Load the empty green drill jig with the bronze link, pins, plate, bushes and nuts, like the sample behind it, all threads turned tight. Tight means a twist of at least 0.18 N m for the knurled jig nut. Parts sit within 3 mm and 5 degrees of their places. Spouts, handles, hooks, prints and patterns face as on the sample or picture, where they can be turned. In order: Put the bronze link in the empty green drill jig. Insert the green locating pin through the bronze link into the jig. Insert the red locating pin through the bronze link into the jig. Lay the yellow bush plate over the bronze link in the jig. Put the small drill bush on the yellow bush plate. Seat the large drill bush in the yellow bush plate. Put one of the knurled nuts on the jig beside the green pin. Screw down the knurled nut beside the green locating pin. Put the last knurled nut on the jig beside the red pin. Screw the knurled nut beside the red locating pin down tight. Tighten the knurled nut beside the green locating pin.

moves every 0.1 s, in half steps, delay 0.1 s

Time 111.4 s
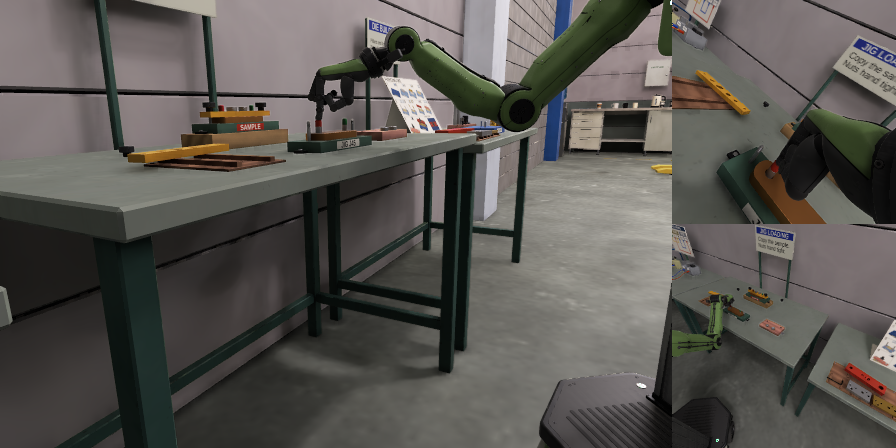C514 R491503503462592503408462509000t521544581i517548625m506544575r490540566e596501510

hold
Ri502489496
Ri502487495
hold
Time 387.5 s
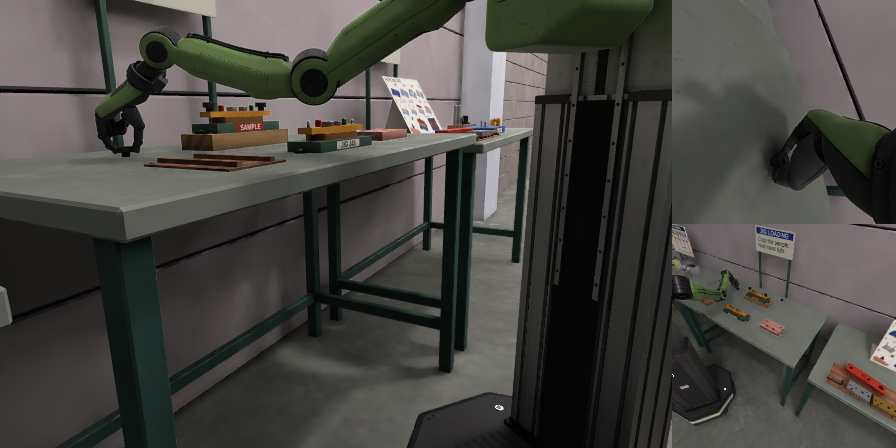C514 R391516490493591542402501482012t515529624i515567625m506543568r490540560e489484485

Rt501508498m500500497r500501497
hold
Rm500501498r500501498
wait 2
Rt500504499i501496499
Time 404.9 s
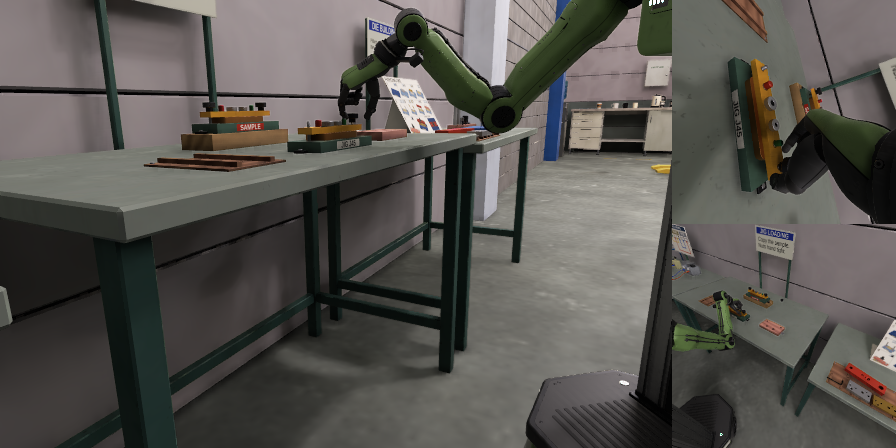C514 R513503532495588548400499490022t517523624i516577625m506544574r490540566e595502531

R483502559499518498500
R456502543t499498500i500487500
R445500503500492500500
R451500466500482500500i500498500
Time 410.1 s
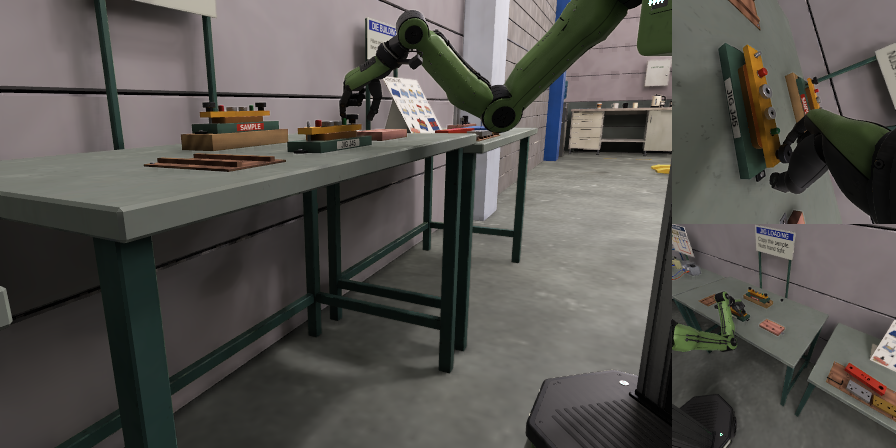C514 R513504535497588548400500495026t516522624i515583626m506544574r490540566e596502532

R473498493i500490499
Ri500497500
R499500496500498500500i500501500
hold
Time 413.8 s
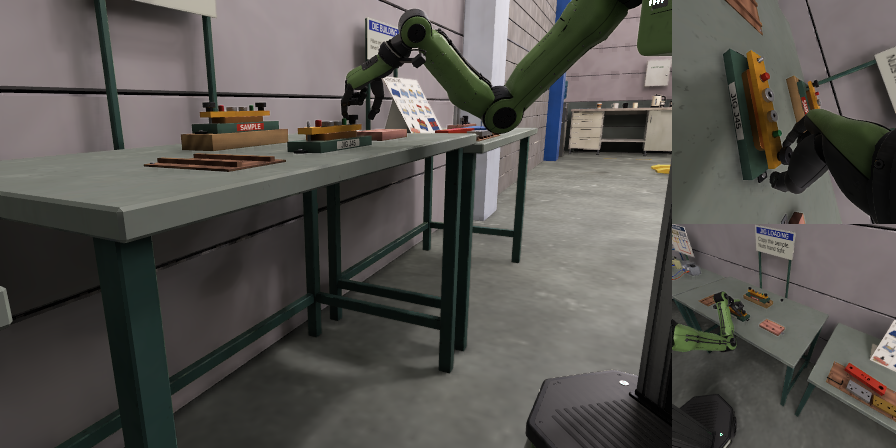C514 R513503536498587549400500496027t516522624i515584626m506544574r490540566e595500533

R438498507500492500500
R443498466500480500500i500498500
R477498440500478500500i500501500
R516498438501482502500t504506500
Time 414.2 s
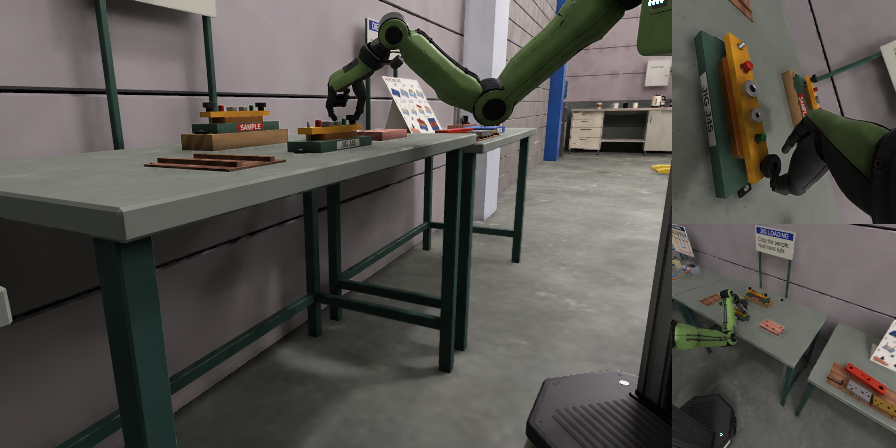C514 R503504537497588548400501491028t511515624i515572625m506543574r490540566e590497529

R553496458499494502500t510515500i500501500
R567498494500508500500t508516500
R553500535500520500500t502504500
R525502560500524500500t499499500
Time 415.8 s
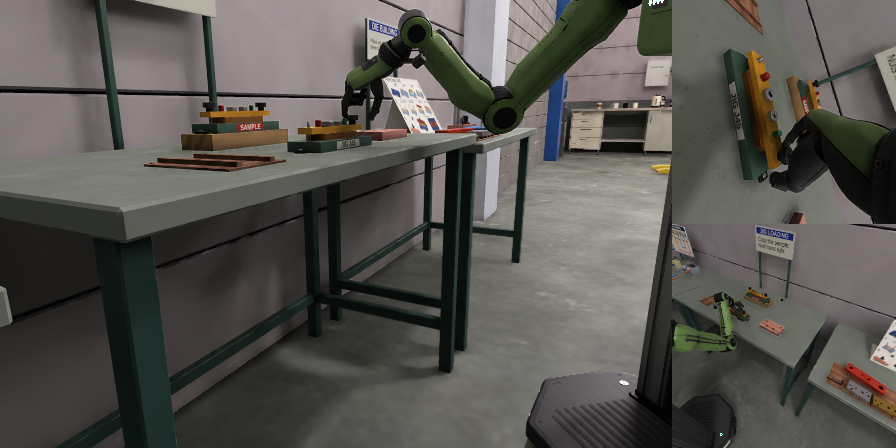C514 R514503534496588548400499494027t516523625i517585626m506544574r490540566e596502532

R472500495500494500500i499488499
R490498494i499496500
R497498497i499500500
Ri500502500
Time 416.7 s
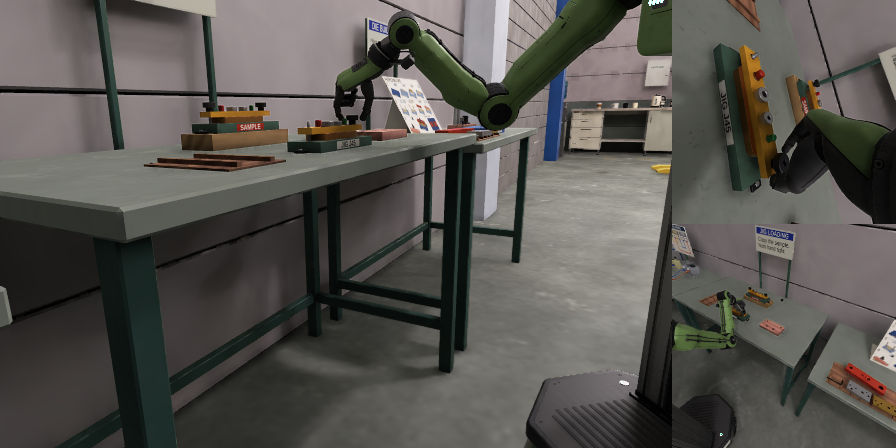C514 R509504534496588548400500491022t515521625i515573625m506544574r490540566e593500530

R466498505
R451498501500494500500
R475498476500488500500
R513498455501486502500t501514499
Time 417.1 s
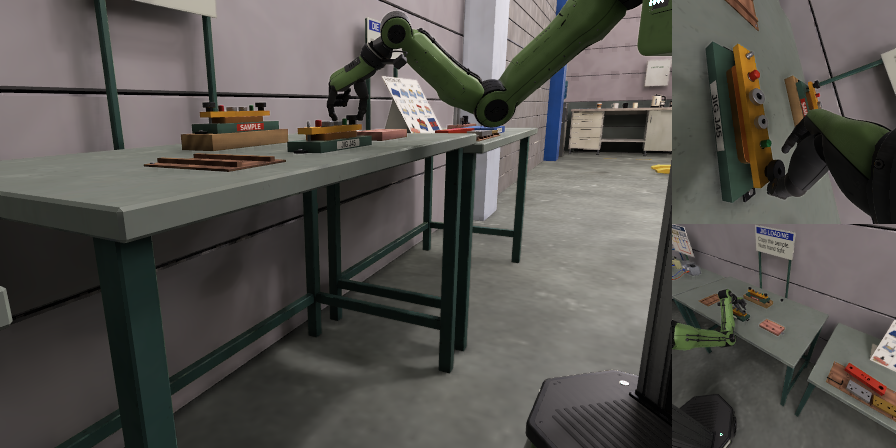C514 R504504535496588548401501489035t514508625i515573625m506544574r490540566e590498528

R549496466501496502500t503520499
R567498496500508500500t503518498
R555500535500520500500t501504499
R523500556500524500500t500497500
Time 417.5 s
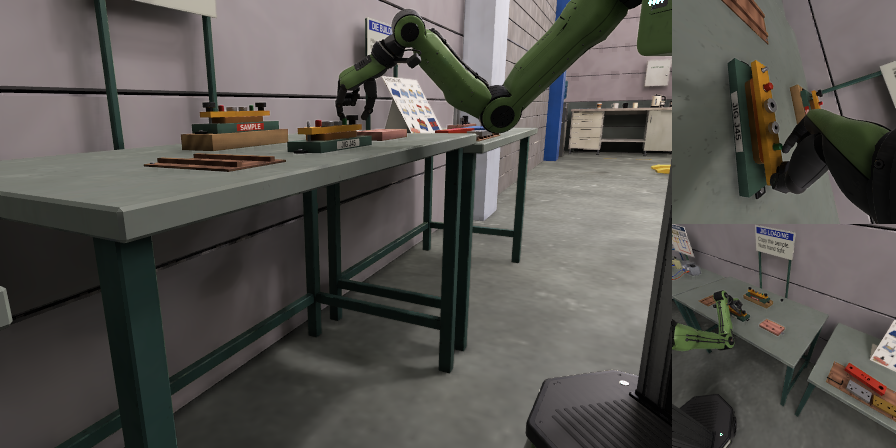C514 R512503530494587548401500486019t515524624i515573625m506544574r490540566e595502529

R480502557501518498500t499495501
R450504545499506498500i499485499
R438500507500492500500i500491499
R443500466500480500500i500498500
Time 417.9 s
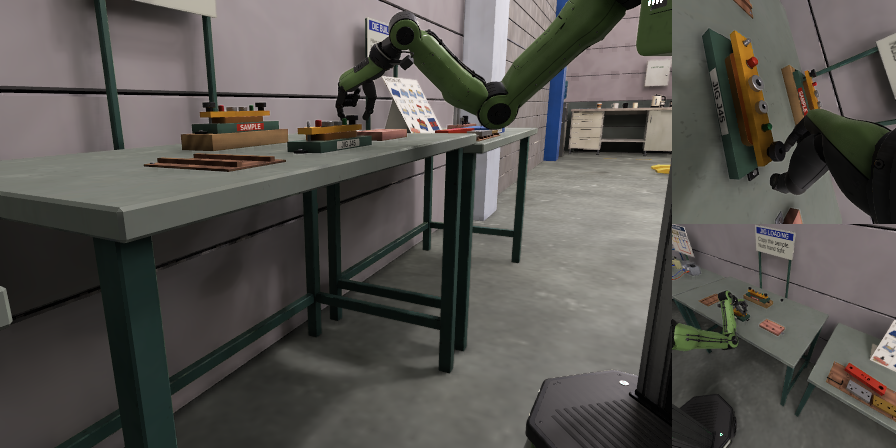C514 R508504540499588548400500497022t515521624i515572625m506543574r490540566e591498532

R477500440500478500500i500501500
R518498437499484502500
R553496458499496502500t512515500
R567498494500508500500t509516499
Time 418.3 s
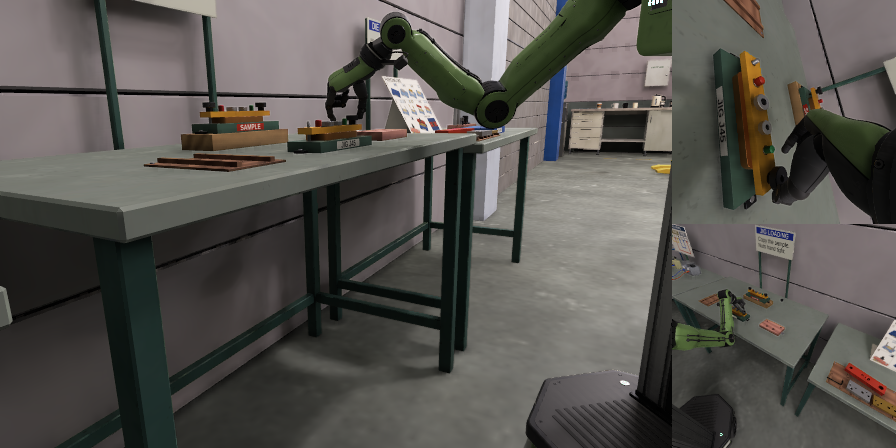C514 R505504531493588547401500484034t509509625i515572625m506543574r490540566e591500526

R553500535499518498500t503505499
R525502560499524498500t499499500
R481502559501518498500
R450504547501508498500i499486500
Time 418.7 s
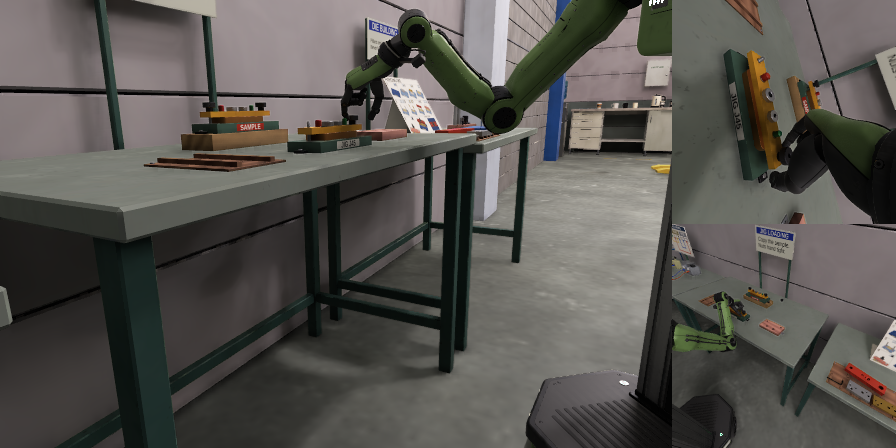C514 R514503534497588548400500494026t517523624i517585626m506544574r490540566e596502532

R438500507500492500500i500491499
R443498466501480502500i499498500
R477498440501478502500i499501500
R518498439499484502500
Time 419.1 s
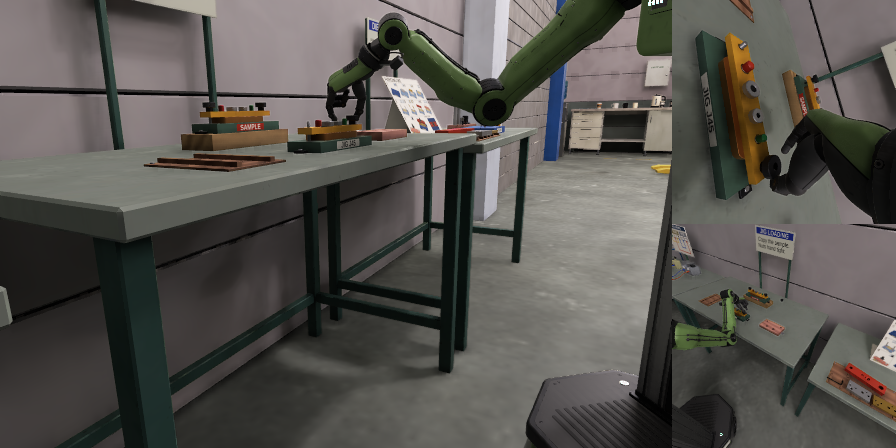C514 R503504537497587548400501491028t511515624i515571625m506543574r490540566e590498529

R553496458498496501500t511515500i500501500
R567498494500508500500t508516499
R553500535500518500500t502504500
R527502555499522498500t499499501
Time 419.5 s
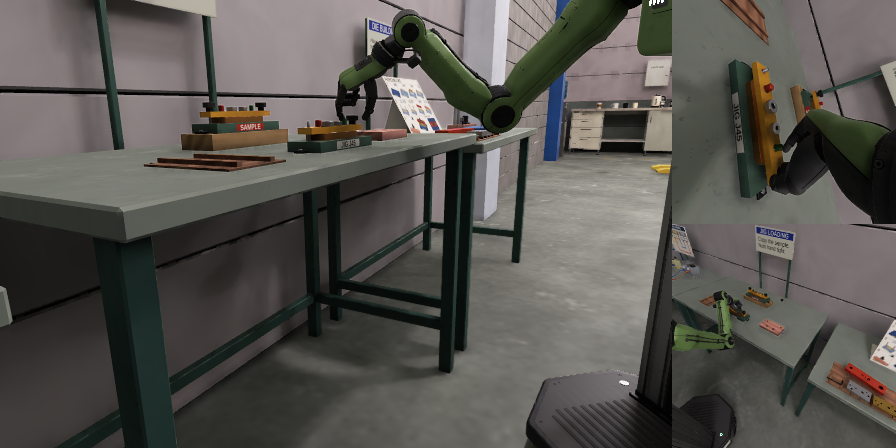C514 R511503529493588548401500486023t516522624i514575626m506544574r490540566e595502528

R484500531501508498500t498497501
R459504511501496498500i497488499
R470502504i498489499
R489500499500498500500i500497500
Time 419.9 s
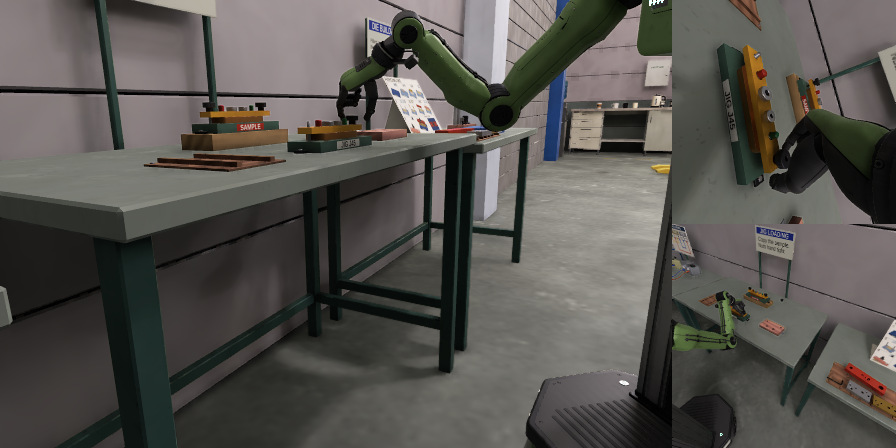C514 R510504534497588548400501492023t515521625i515574625m506544574r490540566e594501531

R499498496i500501500
R499498496
R500500500
hold
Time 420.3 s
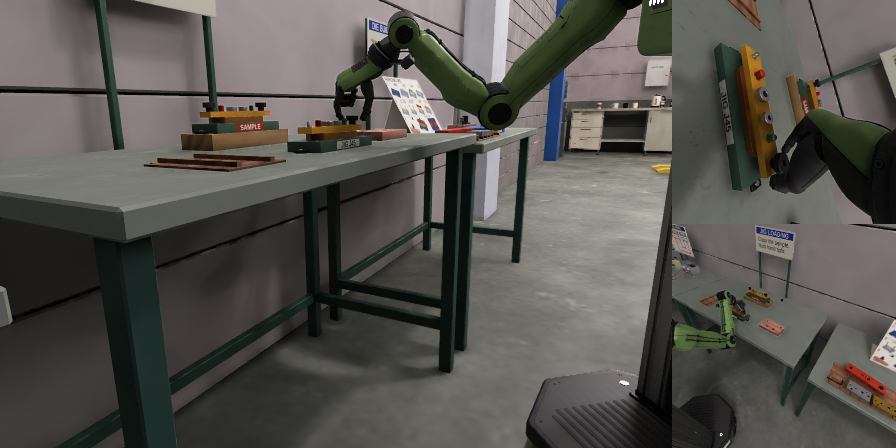C514 R509504534496588548400501491023t515520625i515572625m506543574r490540566e593500530

hold
hold
hold
R471500506500498500500
R445498505500494500500
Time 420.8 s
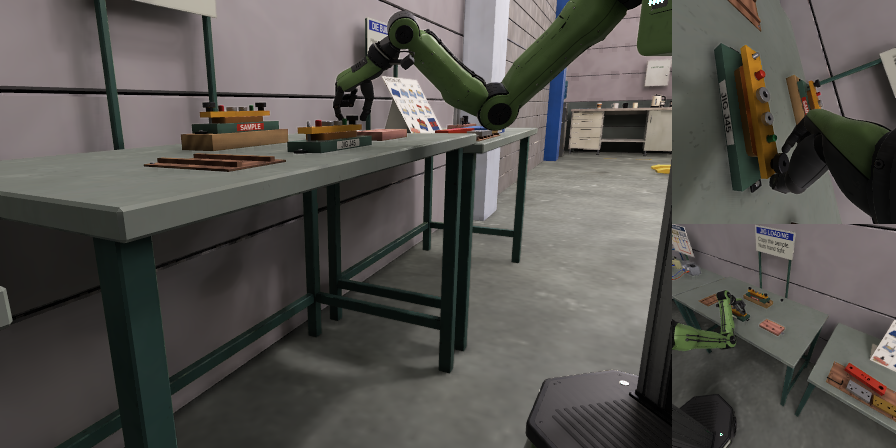C514 R509504534496588548400501491023t515520625i515573625m506544574r490540566e593500530

R469498479500490500500
R508498454501486502500t500513499
R546498463499494502500t502520498
R568498492501508502500t503520498
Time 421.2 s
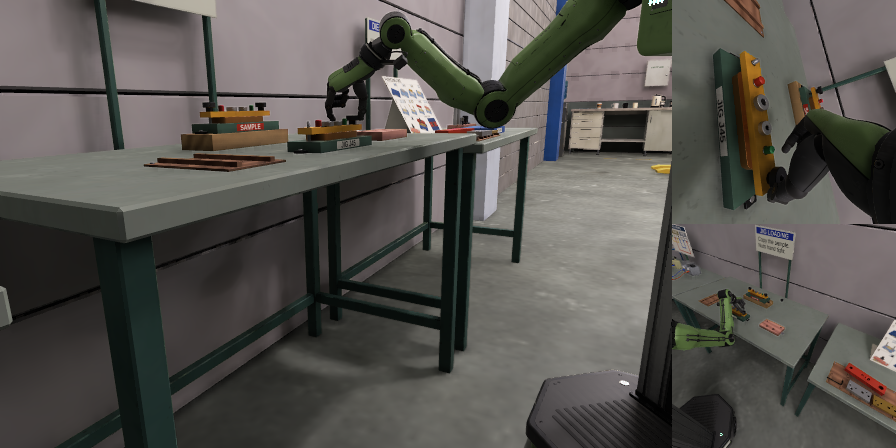C514 R504504531493588548401501484035t513508625i515573625m506544574r490540566e590500526

R558500532500518500500t501506499
R528500557499524498500t500498501
R483502559499518498500t500495501
R451506550i499487500
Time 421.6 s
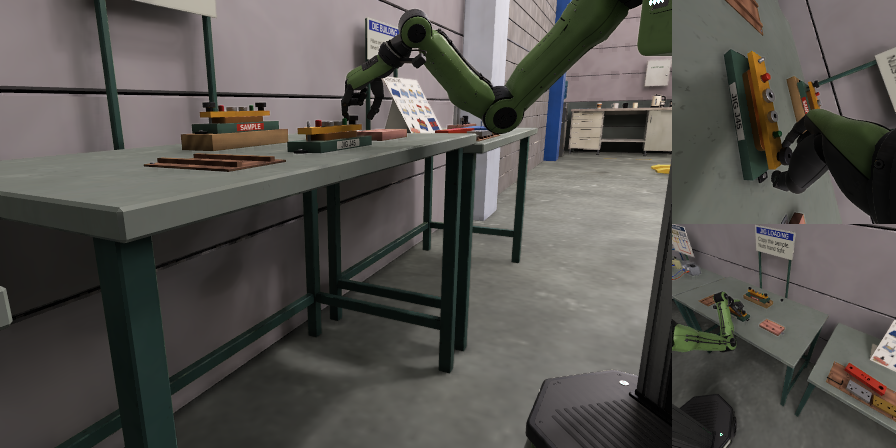C514 R514503533497588548400500494024t515525624i517585626m506544574r490540566e596502532

R440502514500494500500i499489499
R442498470500482500500i500498500
R473498439500478500500
R514498436501482502500i500502500
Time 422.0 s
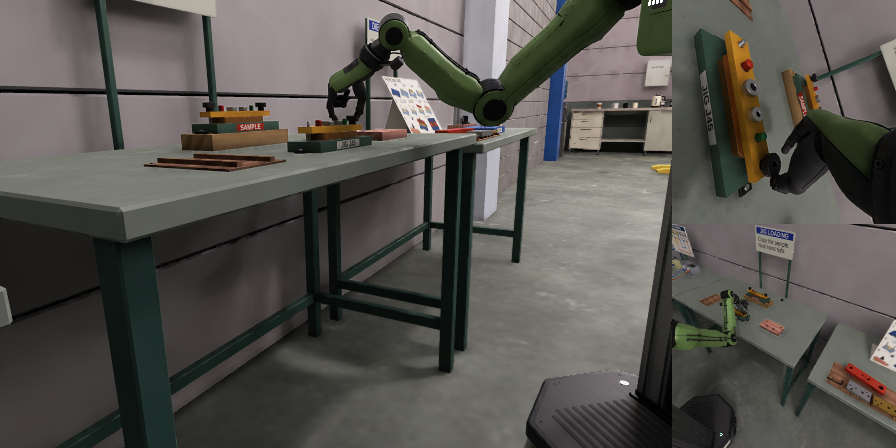C514 R503504536496588548401501490031t508512624i515571625m506543574r490540566e589498528

R550498457499494502500t513513500
R567498488500506500500t516516500
R556500530500518500500t505506500
R530502558499526498500t499500500
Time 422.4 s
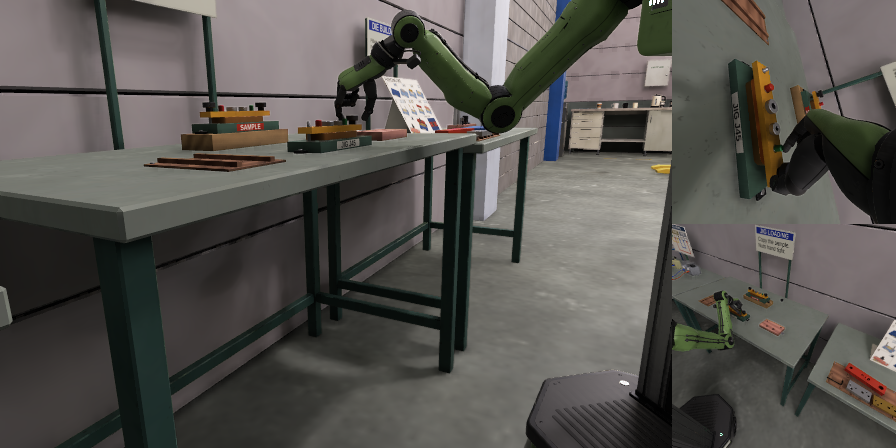C514 R512503530494587548401500487022t517522624i515575625m506543574r490540566e596503530

R485500560499520498500
R451504550t498498500i498487499
R440502514500494500500i499489499
R442500470500480500500i499498500
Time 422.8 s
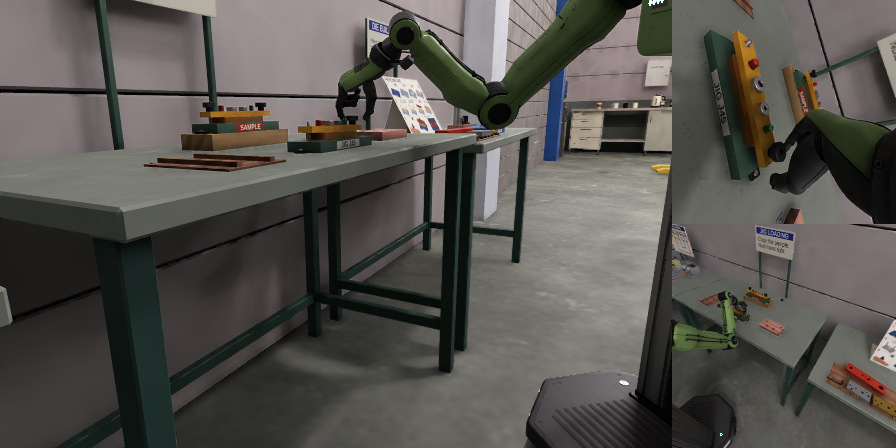C514 R509504539500588548400501498022t516521624i515574625m506544574r490540566e593499533

R474498443502478501500i500501500
R514496436501482502500
R550498455499494502500t512512500i500501500
R569498485498508501500t516516500
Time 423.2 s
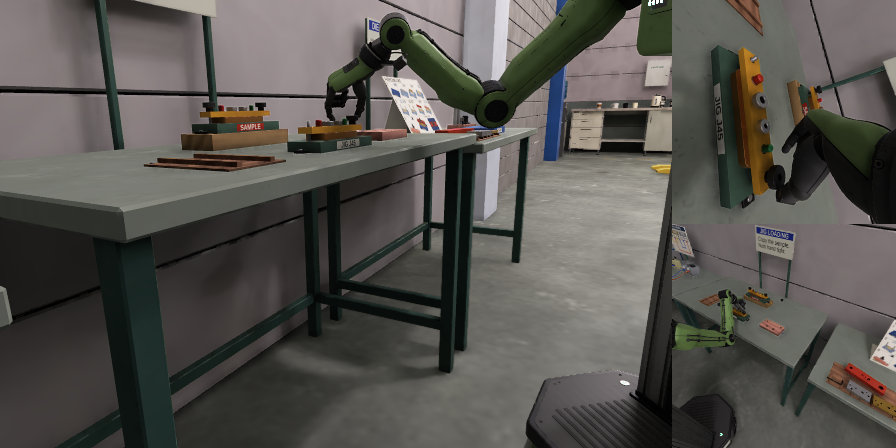C514 R505504532493587548401501484034t504509623i515573625m506543574r490540566e591500527

R556500530500518500500t505507500
R532502556499522498500t500500501i501495500
R489500534499510498500t497498501i500496500
R461504510501496498500t497498500i497488499
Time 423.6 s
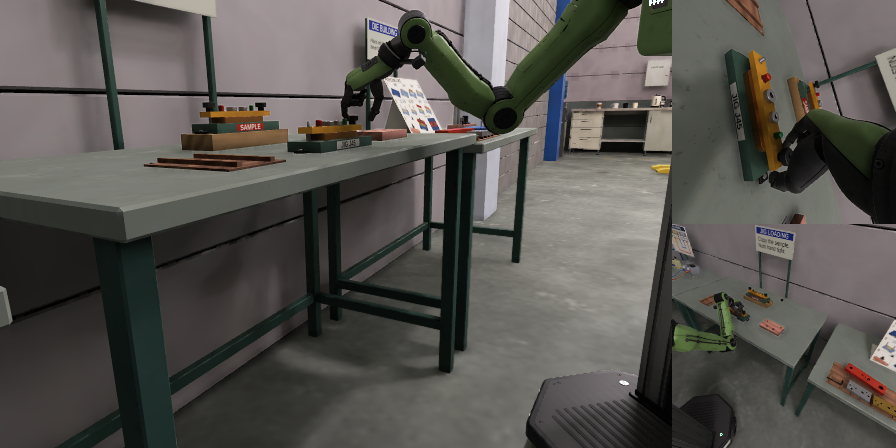C514 R514503533496588548400499493025t518523624i518583626m506544574r490540566e596502532

R469502500i499488499
Ri500496500
R499498496i500501500
R499500496500500500500
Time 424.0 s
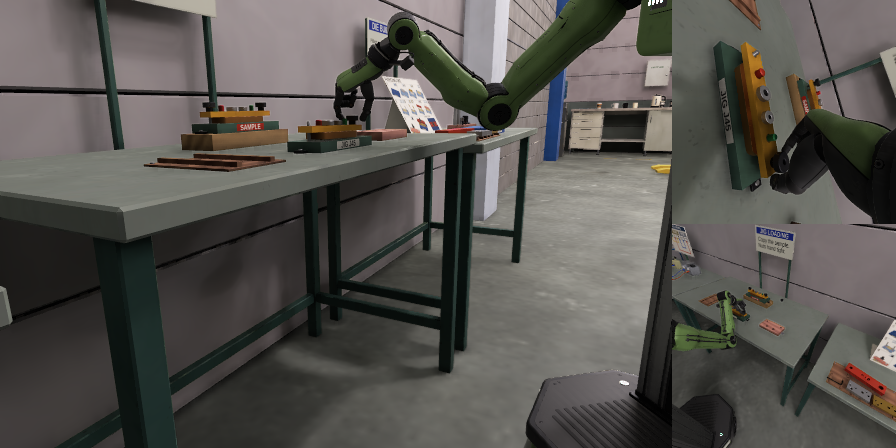C514 R509504535496588548400501491021t515521624i515571625m506543574r490540566e593500530

hold
hold
hold
hold
hold
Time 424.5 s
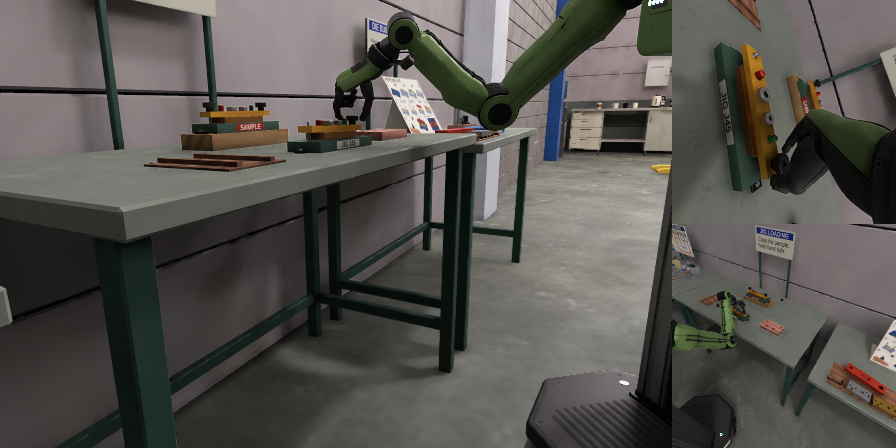C514 R509504534496588548400501491022t515521624i515573625m506544574r490540566e593500530

R473496491500492500500
R451494487500488500500
R466496513500502500500
R499498542501516502500t501514499
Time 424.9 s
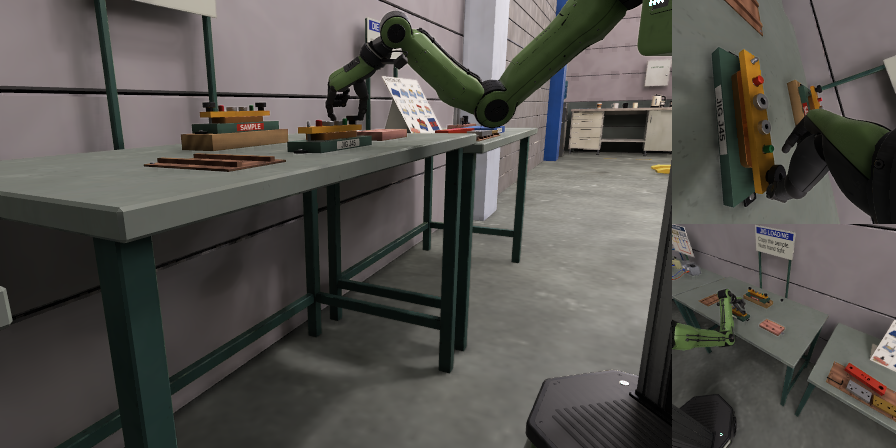C514 R503504533495588548401501487038t515506625i515573625m506544574r490540566e590499527

R536498542501520502500t499520499
R565500519500516500500t500516498
R565498480500502500500t500503500
R541498454500490500500t500497500
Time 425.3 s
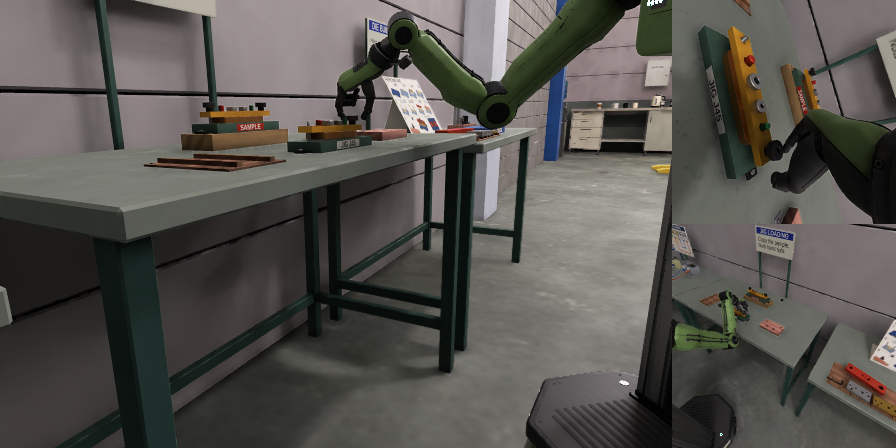C514 R512503539500588548400501499018t515525623i515573625m506544574r490540566e594499534

R492502465500488500500
R458500483499490498500i503485500
R465496493t500499501i503485500
R485498498i501493500
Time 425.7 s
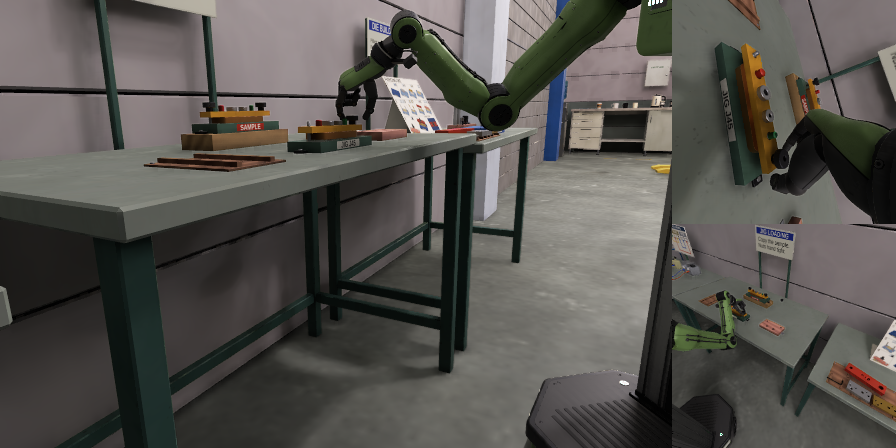C514 R510503534497588548400501492022t515521624i515574625m506543574r490540566e594501531

Ri500499500
Ri500503500
hold
hold
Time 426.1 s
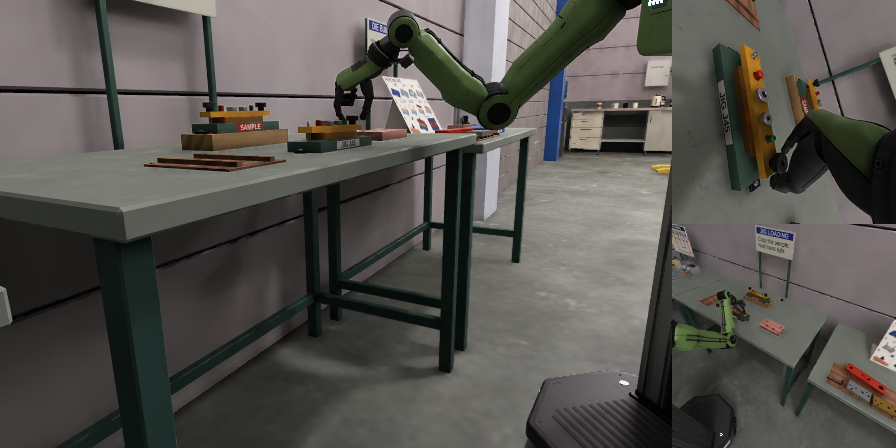C514 R509503534497588548400501491022t515521625i516572625m506544574r490540566e593500530

hold
Ri499500500
hold
R499500502490514501500
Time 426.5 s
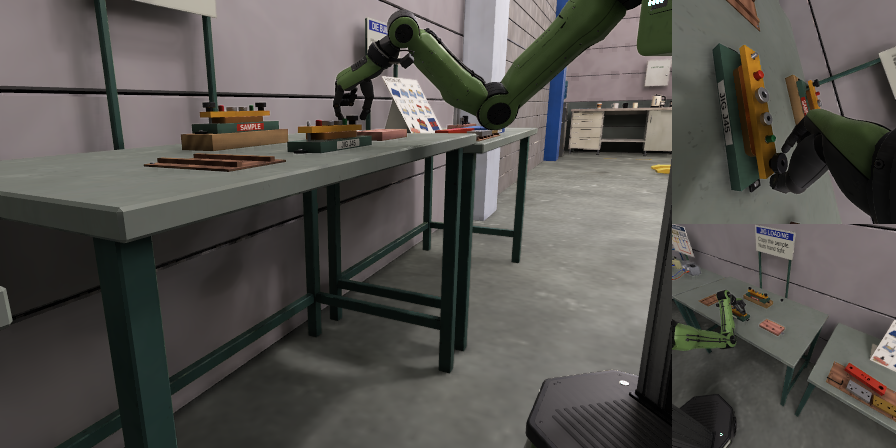C514 R509503534496588548400501491023t515521625i515573625m506544574r490540566e593500530

R497500505473538501500
R498498507462556504500
R498498509460562507500
R500498508463564510500
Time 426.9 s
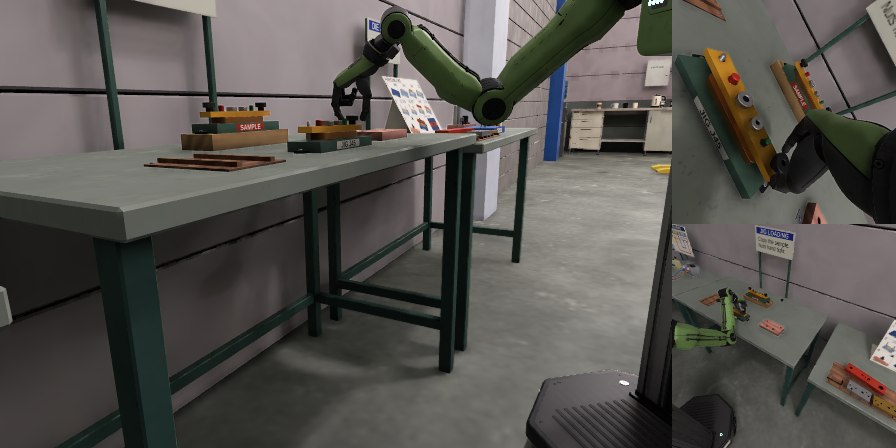C514 R509504535506596528402500522023t515521625i515573625m506544574r490540566e590497530

R504498507465564516500
R504498507467564522500
R506500507469564525500
R508500506469564531500
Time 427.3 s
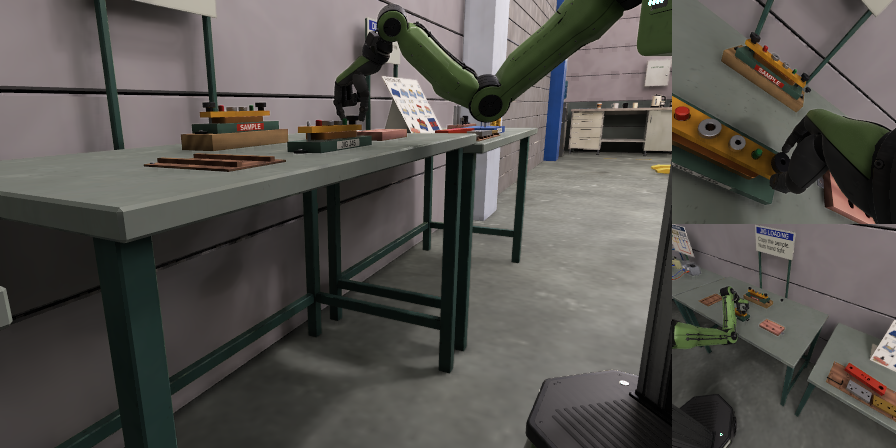C514 R509503535500600500423500564023t515521625i515573625m506544574r490540566e588495531

R510500506467564540500
R509500504475548536500
R506500500488524518500
R502500499497506505500
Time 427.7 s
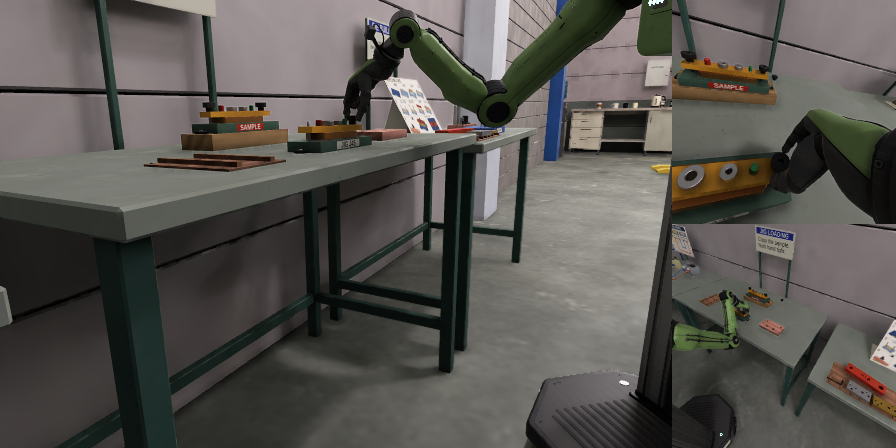C514 R510503536473595486454500589023t515521625i515573625m506544574r490540566e594499535

hold
hold
R500500500
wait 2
Rt500507500i500495500
hold
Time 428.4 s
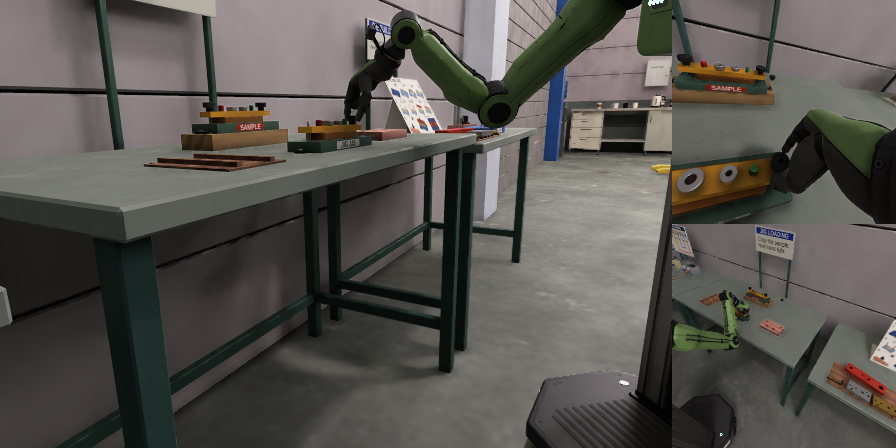C514 R510503536472595485455500589022t515521625i515573625m506544574r490540566e595499536

Rt500506500i500494500
Ri500494500
Rt500501500i500494500
Rt500510497i501491497
